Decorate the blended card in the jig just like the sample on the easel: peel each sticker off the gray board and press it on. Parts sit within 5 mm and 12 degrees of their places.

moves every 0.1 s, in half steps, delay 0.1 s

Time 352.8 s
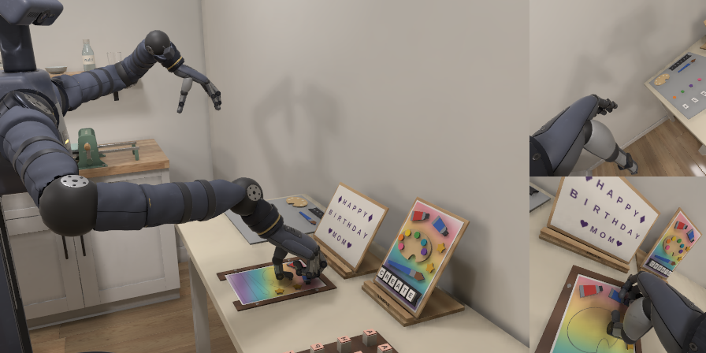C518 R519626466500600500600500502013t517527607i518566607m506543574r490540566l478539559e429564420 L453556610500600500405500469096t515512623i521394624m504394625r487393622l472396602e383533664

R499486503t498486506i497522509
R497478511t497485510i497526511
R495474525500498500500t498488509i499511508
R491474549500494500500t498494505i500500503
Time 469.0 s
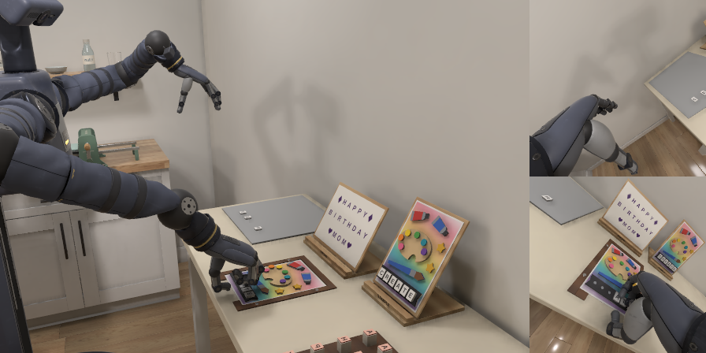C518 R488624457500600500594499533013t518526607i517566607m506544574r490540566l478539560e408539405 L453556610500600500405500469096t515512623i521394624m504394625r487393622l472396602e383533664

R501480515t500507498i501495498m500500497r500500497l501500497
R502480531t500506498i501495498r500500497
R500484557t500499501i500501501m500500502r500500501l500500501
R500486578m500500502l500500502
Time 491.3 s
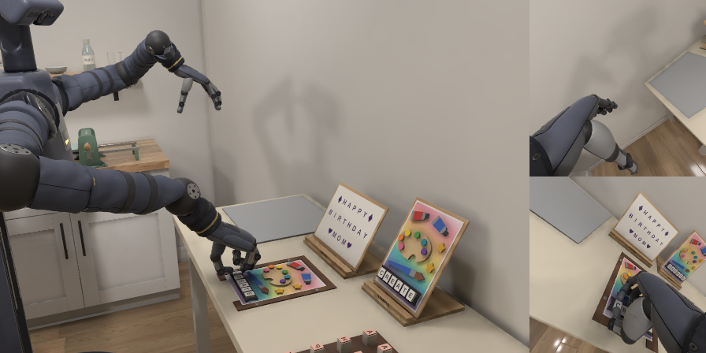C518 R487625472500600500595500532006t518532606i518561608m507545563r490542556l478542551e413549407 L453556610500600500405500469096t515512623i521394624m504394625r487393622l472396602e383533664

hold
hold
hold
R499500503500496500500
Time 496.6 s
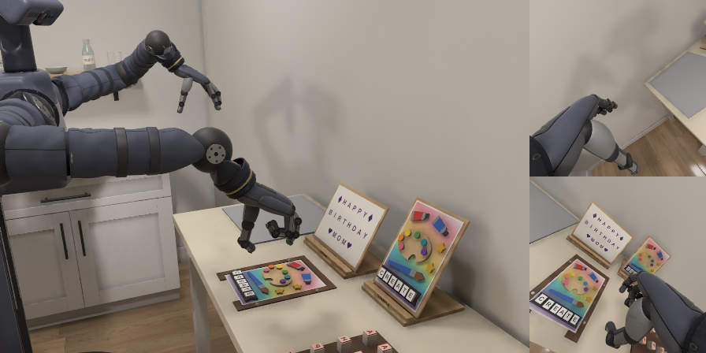C518 R505595444500600500593500536039t515510616i515584616m506544574r490540566l479540559e409539406 L453556610500600500405500469096t515512623i521394624m504394625r487393622l472396602e383533664

done
